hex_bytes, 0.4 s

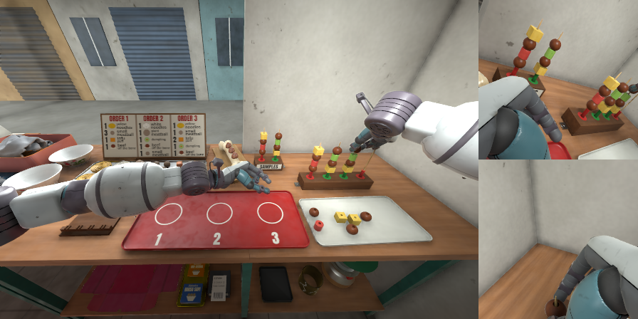R 465 307 540, -9 86 50, 98 0 19, 9, tips 22 38 152, 23 79 154, 9 55 79. L 96 399 429, 87 44 -22, -23 -3 -97, 16, tips 21 -32 153, 23 -83 155, 8 -54 92. Base. Head 10 34. Camera 506, 0 56 83, 100 0 0

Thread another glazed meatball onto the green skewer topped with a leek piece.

7D580583B800800800FFF800800800800800800800800800800800800800800800DD8800800800800800800800800800800800800800800
